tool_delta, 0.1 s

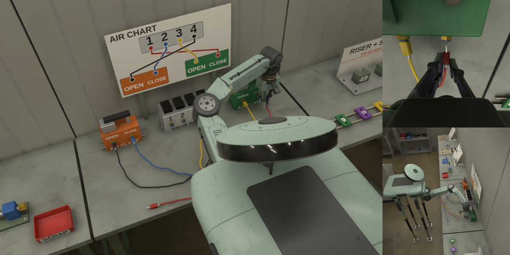R 248 1095 1149, -1 100 2, 93 0 36, 14. Base. Camera 1996, -5 73 68, 100 7 0

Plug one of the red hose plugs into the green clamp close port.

R505500500500500500486
